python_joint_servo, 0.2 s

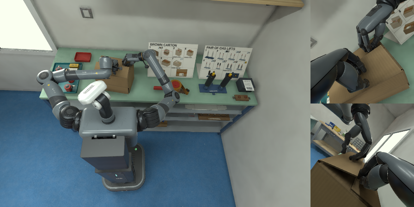R joints 45 44 -20 97 110 -70 -46, 584 -55 1047, 4 50 -86, 4 86 50, 0, tips 14 47 120, 24 52 125, 6 54 126, -13 48 121. L joints 79 56 -64 129 59 -88 81, 517 16 1062, 1 1 -100, -99 13 0, 19, tips 17 -27 124, 25 -61 123, 6 -65 124, -14 -67 121. Torso joints 621. Base. Camera -324 -156 2044, 49 -10 -86, -6 -100 8
right.servo_j([0.784, 0.774, -0.357, 1.691, 1.916, -1.225, -0.797])
right.gripper.move(0.000)
right.move_thumb(0.014, 0.047, 0.120)
right.move_index(0.024, 0.052, 0.125)
right.move_middle(0.006, 0.054, 0.126)
right.move_ring(-0.013, 0.048, 0.121)
left.servo_j([1.385, 0.978, -1.117, 2.243, 1.033, -1.530, 1.418])
left.gripper.move(0.019)
left.move_thumb(0.017, -0.027, 0.124)
left.move_index(0.025, -0.061, 0.123)
left.move_middle(0.006, -0.065, 0.124)
left.move_ring(-0.014, -0.067, 0.121)
torso.move(0.621)
base.move(0.000, 0.000, 0.000)

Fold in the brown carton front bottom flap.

right.servo_j([0.786, 0.771, -0.361, 1.682, 1.916, -1.229, -0.799])
right.move_thumb(0.017, 0.046, 0.122)
right.move_index(0.024, 0.048, 0.124)
right.move_middle(0.006, 0.049, 0.123)
right.move_ring(-0.013, 0.052, 0.121)
left.servo_j([1.378, 0.961, -1.162, 2.187, 1.000, -1.489, 1.402])
left.gripper.move(0.025)
left.move_index(0.025, -0.068, 0.125)
left.move_middle(0.006, -0.069, 0.125)
